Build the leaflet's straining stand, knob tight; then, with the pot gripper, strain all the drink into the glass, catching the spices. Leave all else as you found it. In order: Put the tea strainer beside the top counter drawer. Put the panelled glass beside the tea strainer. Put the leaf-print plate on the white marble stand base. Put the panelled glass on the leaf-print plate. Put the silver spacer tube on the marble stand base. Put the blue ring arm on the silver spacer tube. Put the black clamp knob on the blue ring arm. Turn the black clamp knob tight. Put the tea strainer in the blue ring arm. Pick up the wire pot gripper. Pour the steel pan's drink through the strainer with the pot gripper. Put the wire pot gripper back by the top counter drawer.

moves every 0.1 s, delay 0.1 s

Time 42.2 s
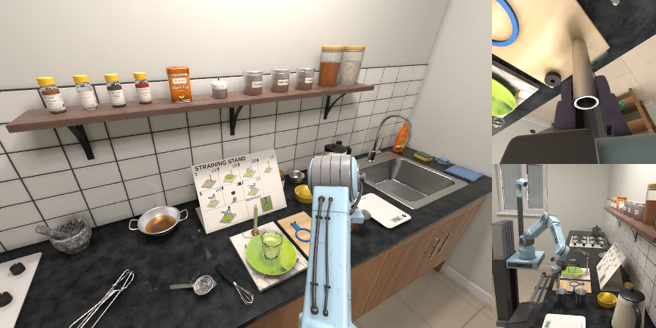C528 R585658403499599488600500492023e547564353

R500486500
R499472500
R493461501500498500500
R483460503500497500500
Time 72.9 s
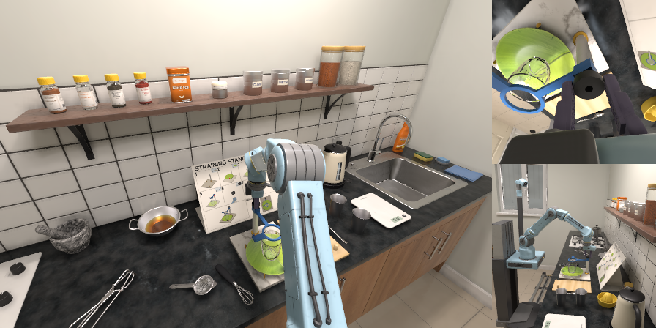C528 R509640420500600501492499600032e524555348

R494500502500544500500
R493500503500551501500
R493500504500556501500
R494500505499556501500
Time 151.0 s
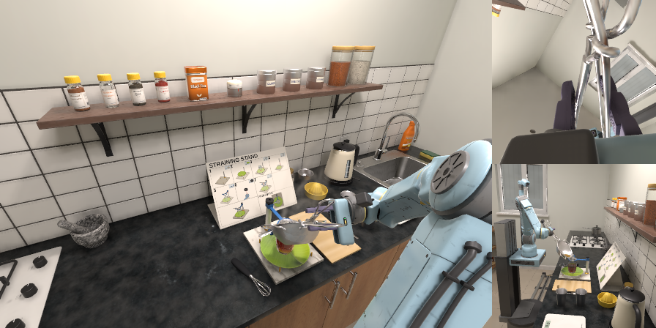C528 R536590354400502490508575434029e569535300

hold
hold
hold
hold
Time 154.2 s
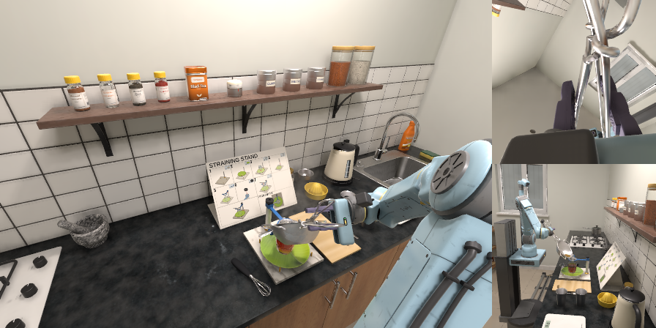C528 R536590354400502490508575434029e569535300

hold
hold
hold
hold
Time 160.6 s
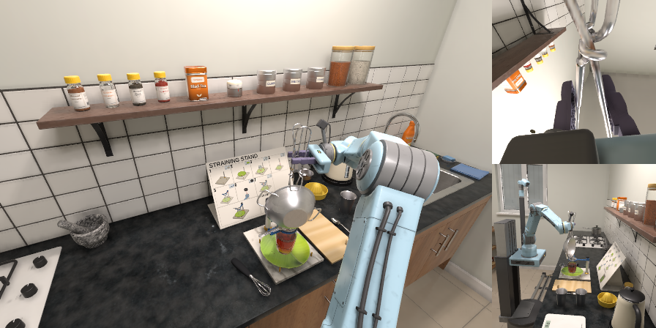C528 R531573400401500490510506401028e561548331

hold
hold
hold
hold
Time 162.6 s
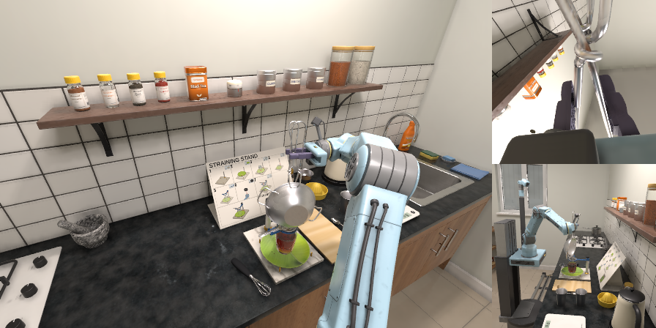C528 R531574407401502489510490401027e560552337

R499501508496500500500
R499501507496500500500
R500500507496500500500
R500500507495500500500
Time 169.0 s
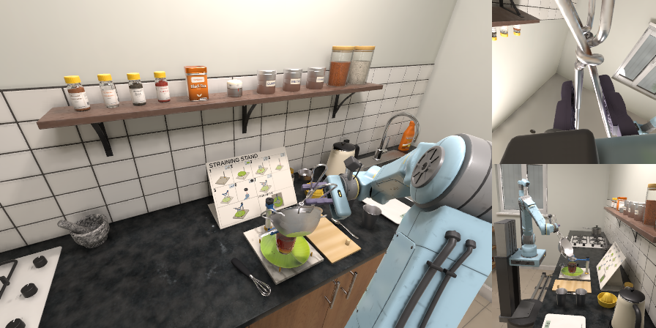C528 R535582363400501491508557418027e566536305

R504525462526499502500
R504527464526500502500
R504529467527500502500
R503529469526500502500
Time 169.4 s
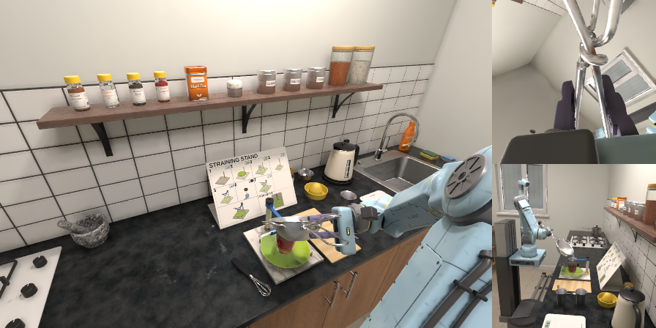C528 R536593347400501492505584446027e570535296

R503529471526500502500
R499529474527500501500
R484526484525500501500
R467522496520501501500
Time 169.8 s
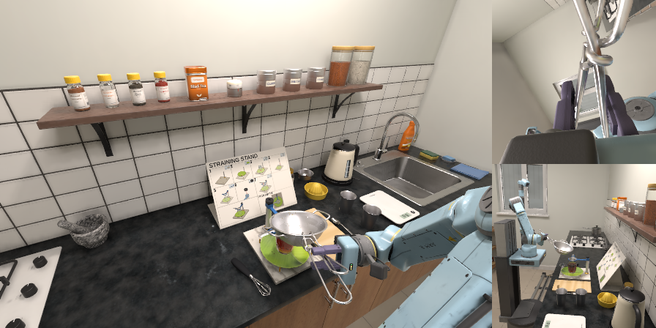C528 R536606336400501493503598481027e578539292

R454513508513501500500
R450505515507501499500
R447502519504502499500
R447501520503502500500
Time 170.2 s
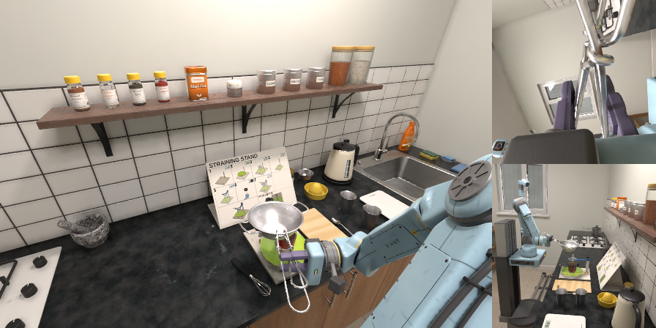C528 R516611339400502495502600497027e577540301

R447500520504502500500
R446500521504502500500
R447500521503502499500
R448500521503502499500
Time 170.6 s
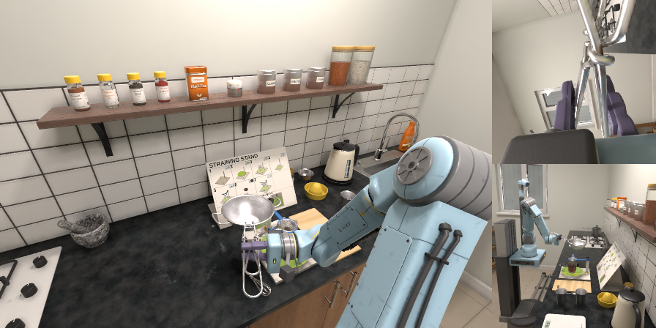C528 R494612348400502498502600500027e567540313

R446500521504502500500
R447500521504502500500e477508529
R447500521504502500500e474509527
R447500520504502500500e471509525
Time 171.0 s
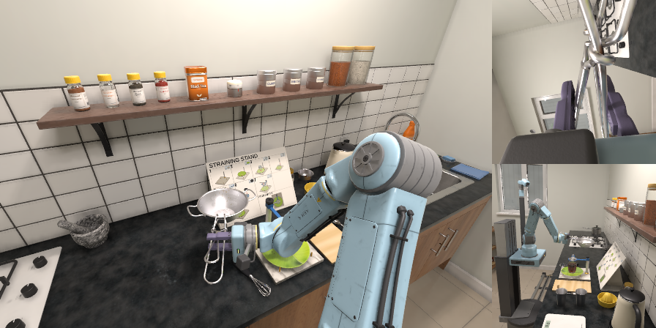C528 R471613357400503500503600503027e556543326

R446500520504502500500
R446499521504502499500
R447500522504502499500
R448501521504502500500
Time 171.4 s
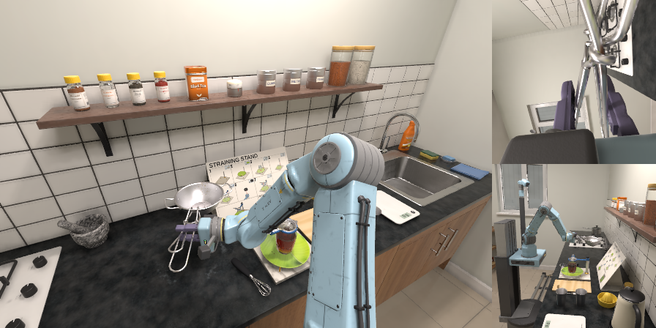C528 R448614366400504503504600506027e543547337

R450506523503503500500
R453512524503503500500
R458520525503502500500e472530529
R464526526503502500500e475534529
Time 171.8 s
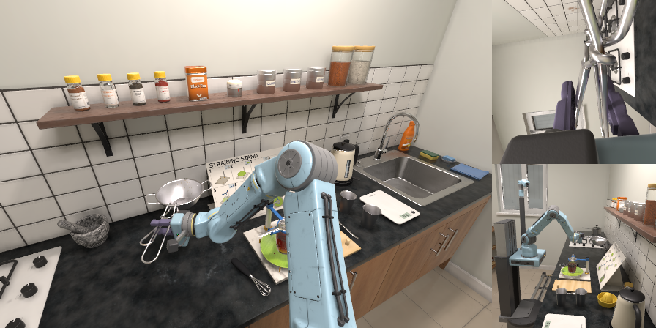C528 R427619375400504506504600509027e529555347

R472531526502503500500e477535526
R475534525502503500500e478537523
R479536525502503500500e480538521
R481537525501503500500e481539520
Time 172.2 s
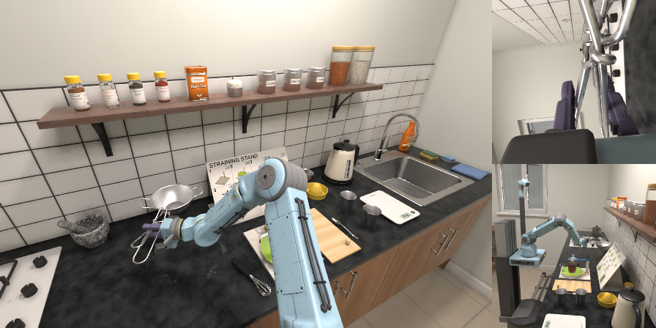C528 R415633386400504509504599510027e519570359

R484536520
R487536516502502500500
R492533511
R497528505
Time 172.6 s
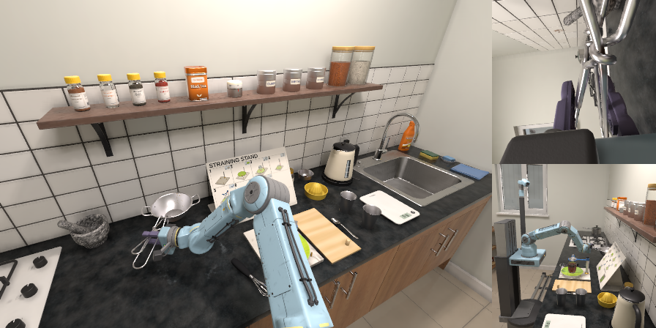C528 R409650394401504511505599510027e512587367

R500519502500500500500
R500511501498500500500
R500505500498500500500
R501502500498500500500
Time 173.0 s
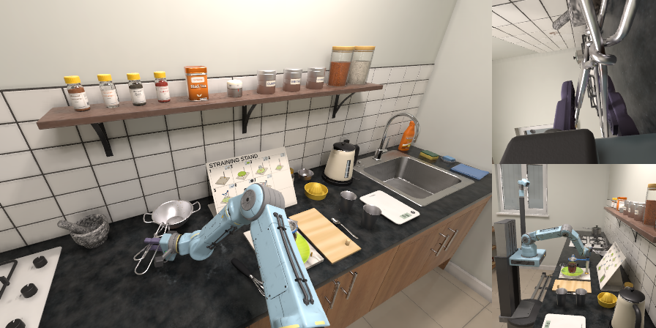C528 R408658394401504511504600506027e510595369

R500501500499500500500
R500501500500500500500
R500501500500500501500
R500501500499500501500
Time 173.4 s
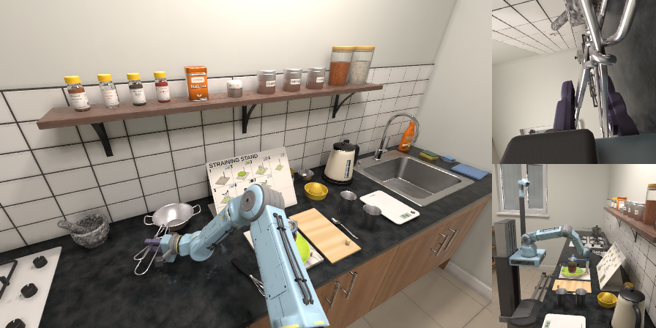C528 R408659394401504511504600502027e510596370

R500501500
R500500500
hold
hold
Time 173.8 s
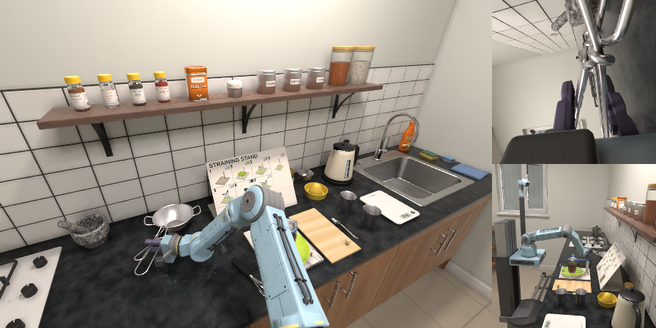C528 R408659394401503511503600500027e510597370

R500500500499500500540
R500500500499500500540
R500500500500500500540
R500500500501500500534
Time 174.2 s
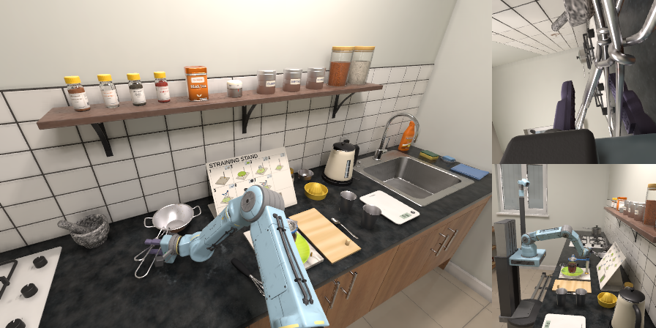C528 R408659395401503511503600499044e510597370

hold
hold
hold
hold
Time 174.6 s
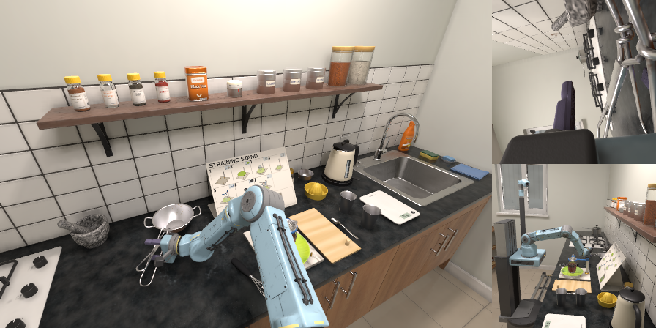C528 R408659395401503511503600500072e510597370

hold
hold
R512500499
R524498498
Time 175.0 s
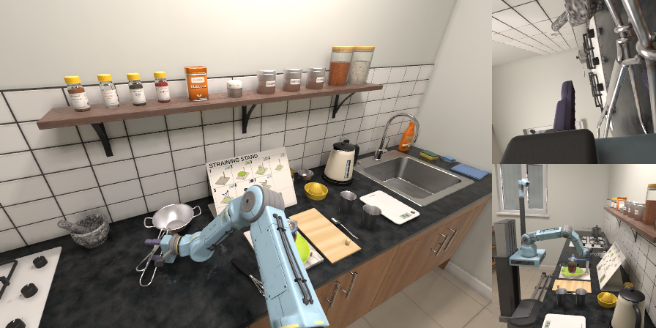C528 R409659394401503511503600500072e510597370

R533494497
R532487496e528483497
R522468497e523468490
R510452499500500498500e511454482
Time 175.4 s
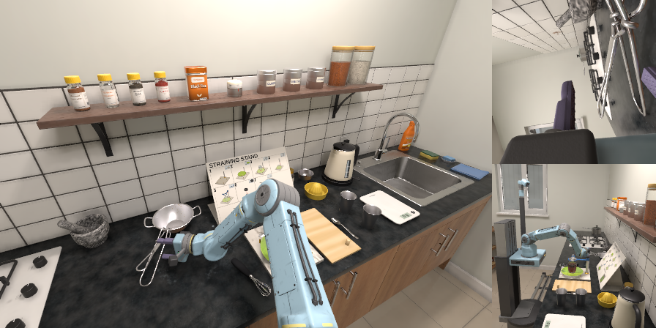C528 R422655393401503511503600500072e519592370

R498457500498499488500e494444473
R493476502496498478500
R491494503496498474500
R491506504496499473500e464471473
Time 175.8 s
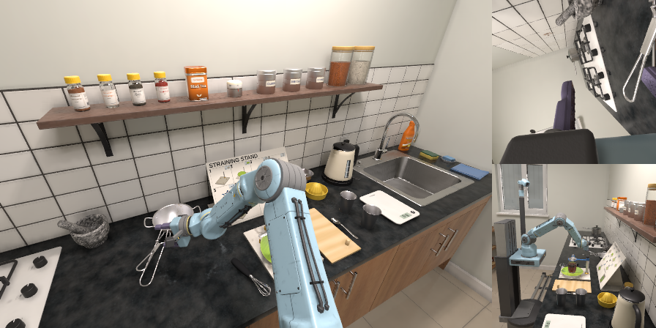C528 R421640393404525509525597496072e518570359

R492512504496499474500e453478472
R492512504496499475500e448483471
R493511503496499475500e450491474
R493512503496499474500e452498476
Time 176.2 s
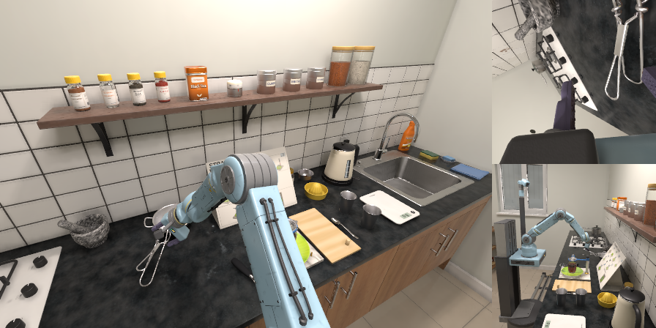C528 R418645395420560505559580492072e500560348

R493512503497499473500e449505476
R493513503496499471500
R493514503495499469500
R494515503496499468500
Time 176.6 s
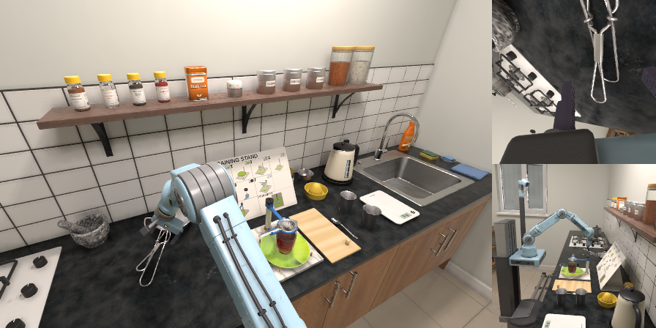C528 R416649397450587499586549489072e479562338

R495514503496499468500
R495511503496499472500
R496509502497500479500
R499507500498500487500
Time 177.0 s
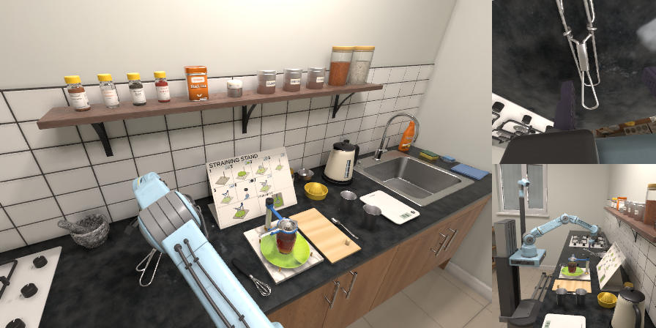C528 R413653399490599494599509489072e461578335

R500504499
hold
hold
hold
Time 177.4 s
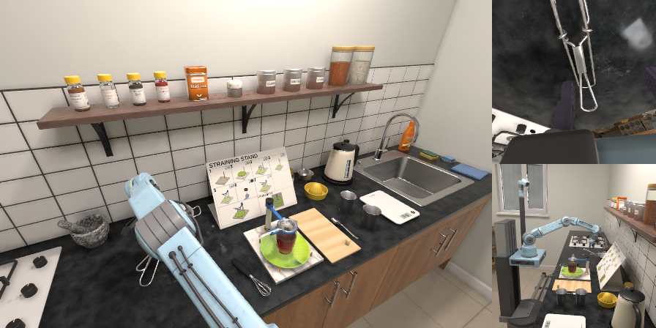C528 R413655399498600493599501489072e457585336

hold
R500501500
hold
hold
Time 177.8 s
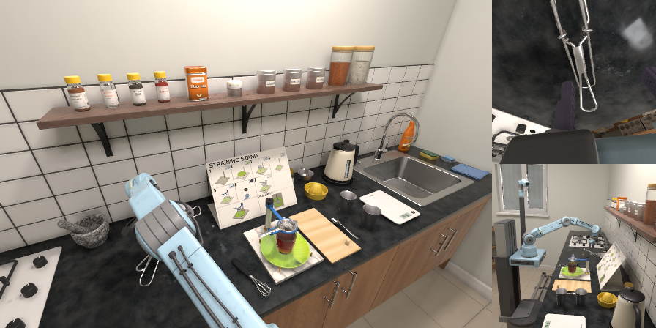C528 R413655399498600493599501489072e457585336

hold
R499512500500500499460
R499524501500500499460
R498530500500500499460
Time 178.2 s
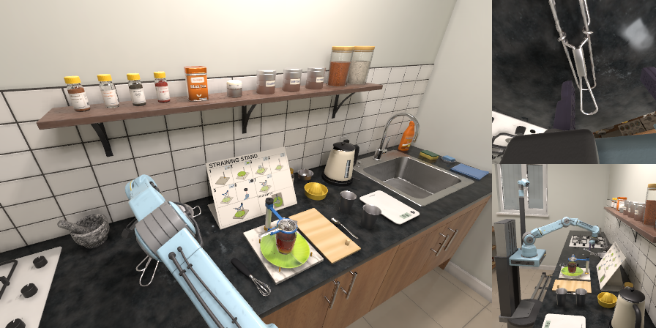C528 R413658399499600493599500489067e457586336

R499526500501500499465
R500520499
R502514499
R503507499
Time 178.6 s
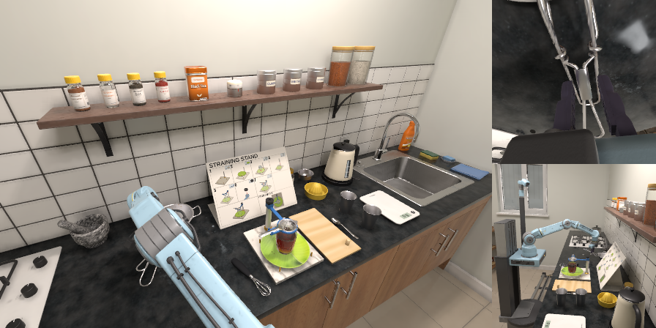C528 R413668399500600494599499489026e455591337

hold
hold
hold
hold
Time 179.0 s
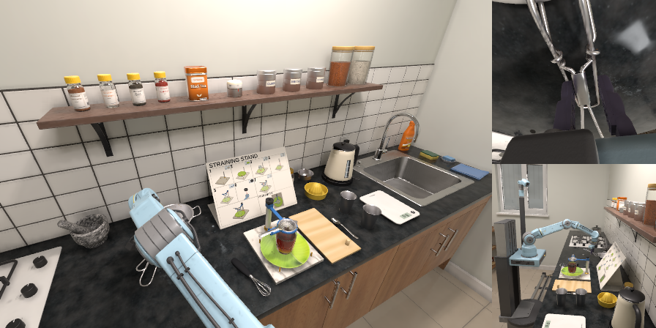C528 R413670398500600494599499489026e455591337

hold
R500499501
hold
R500500500
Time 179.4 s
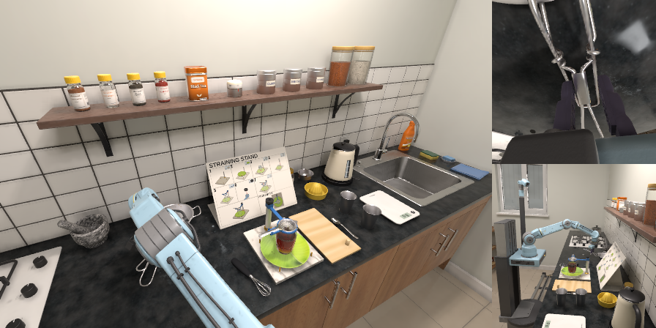C528 R413669399500600494599499489026e455591337

hold
hold
R500500500500500500474
hold
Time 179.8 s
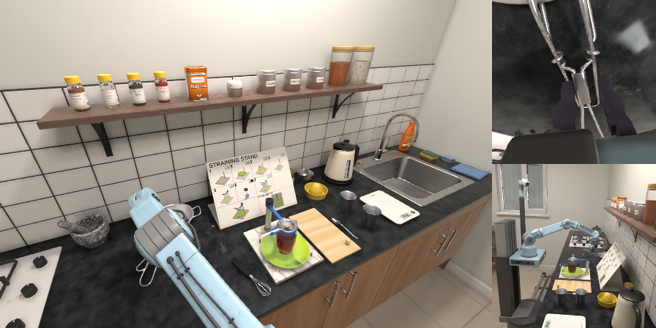C528 R413669398500600494599499489026e455591337

hold
hold
hold
hold
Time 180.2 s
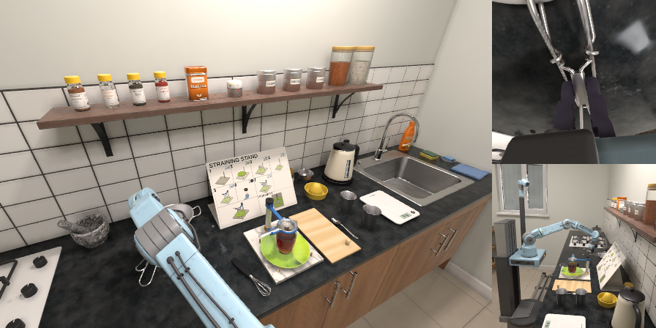C528 R413669398500600494599499489014e455591337

hold
hold
R500497499496501501500
R501494498493501502500
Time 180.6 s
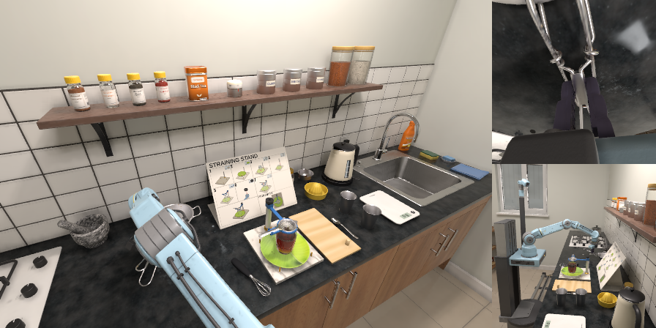C528 R413669398500600493599499489013e455591337

R502490497492500502500
R501488496493500502500
R499487493
R499487489
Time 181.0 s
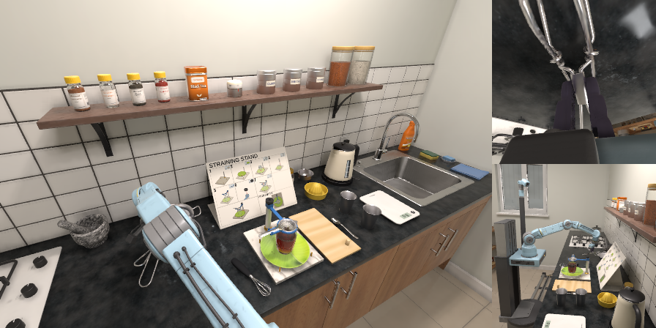C528 R414665397497598482599501488013e458592340

R498488481
R497489476
R494488471499503499500
R490487468499506499500
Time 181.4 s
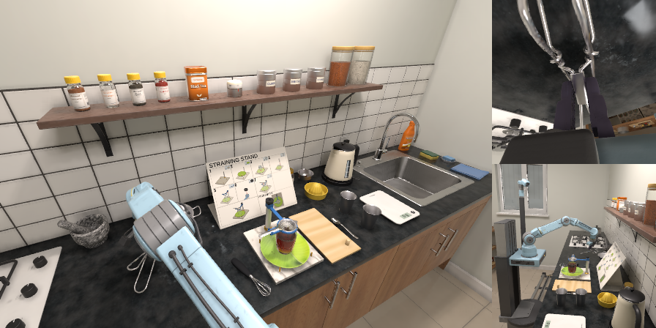C528 R412660388497598482599501487013e457584335

R485492458500511500500
R481500450500514500500e486479461
R482511455501512499500
R487520468503509499500
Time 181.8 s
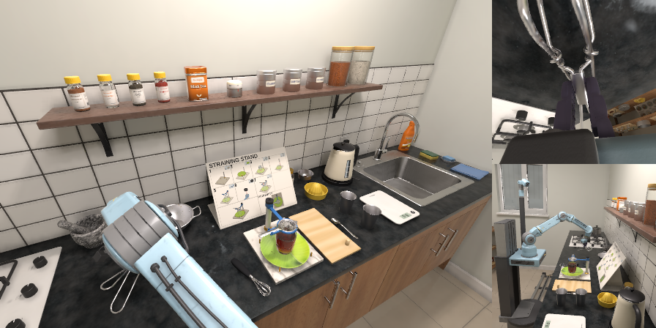C528 R405659370494598483596501471013e453574321

R493527483505505498500
R497528493507502498500
R500526499509500497500
R500522500510500497500
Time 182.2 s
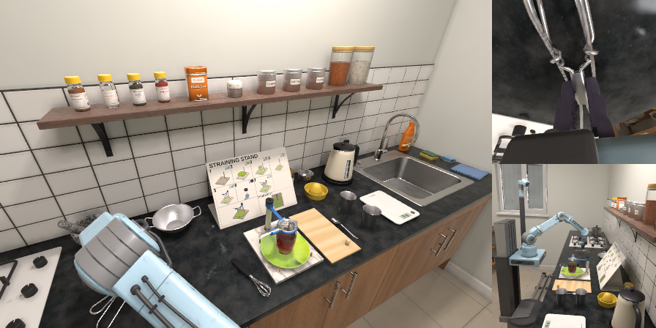C528 R403669363496599490594501465013e447576313

R500517499507500497500
R500512500504500498500
R501505501
R500501500
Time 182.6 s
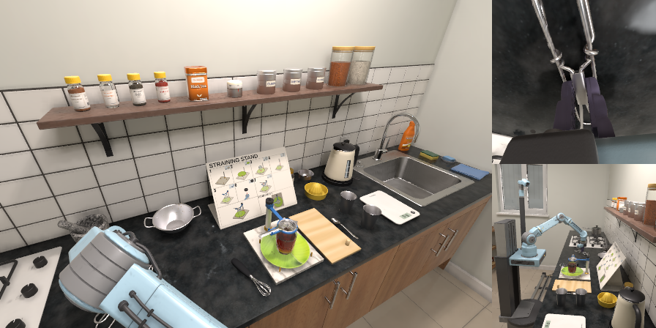C528 R403677363499600500594501465013e443579308

hold
hold
R500501500500500500517
hold
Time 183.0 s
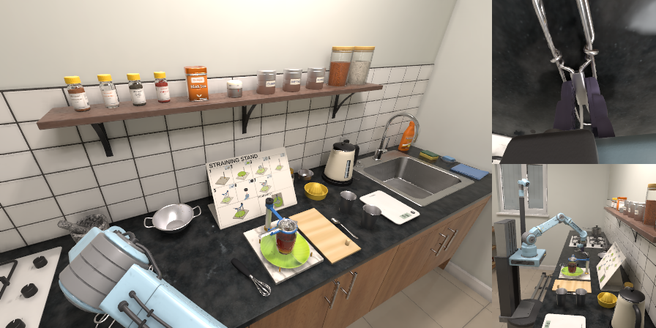C528 R403677363499600500594501465013e443580309

hold
hold
hold
hold
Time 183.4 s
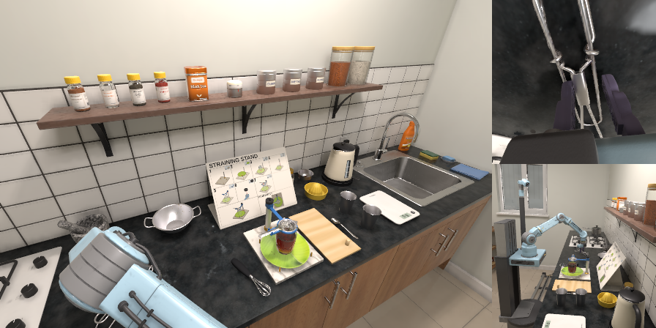C528 R403677363499600500594501465031e443580309

hold
hold
R499491500
R498480501
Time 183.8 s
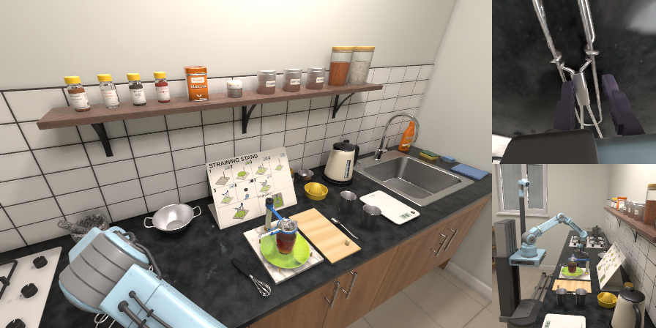C528 R403677363500600500594501465031e443580309

R498467501
R499458500
R501452499
R502453499
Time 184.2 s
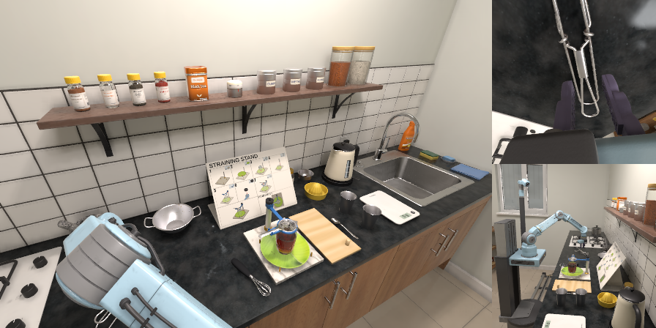C528 R402661363499600501594501465031e446573307

R502462500
R501475500
R500488499
hold
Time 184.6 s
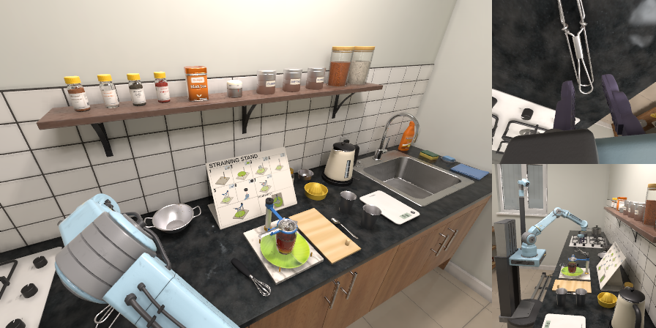C528 R403647363499600501594501465031e451565304

hold
R500500500
hold
hold
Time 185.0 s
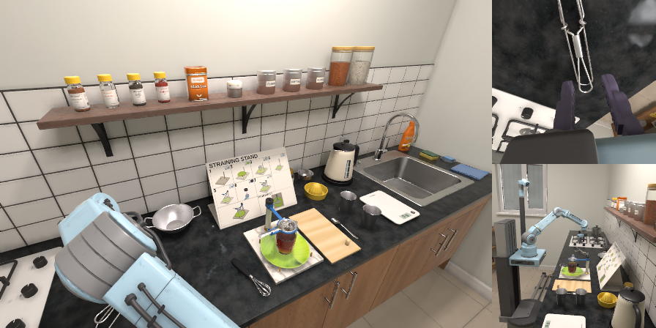C528 R403647363499600500594501465031e451565304

hold
hold
hold
hold
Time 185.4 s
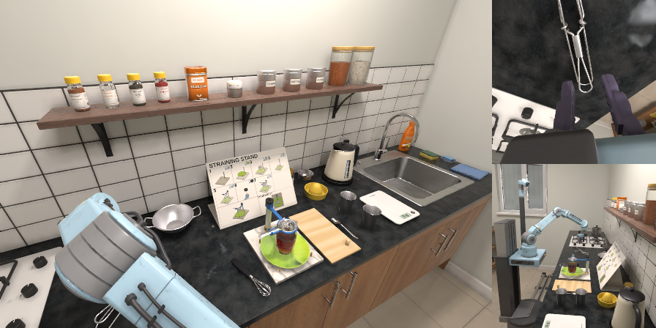C528 R403647363499600500594501465031e451565304

hold
hold
hold
hold
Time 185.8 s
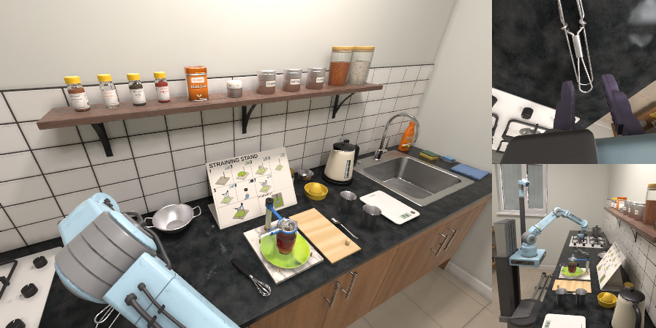C528 R403647363499600500594501465031e451565304

hold
hold
hold
hold
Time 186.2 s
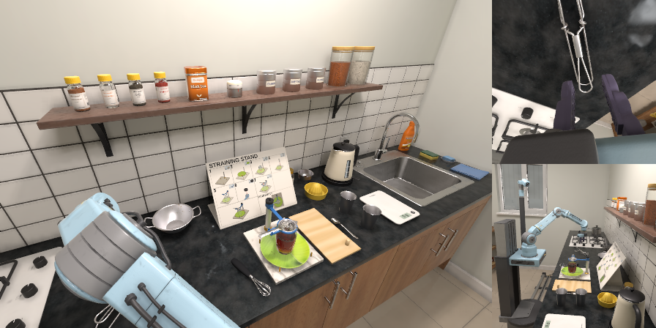C528 R403647363499600500594501465031e451565304

done
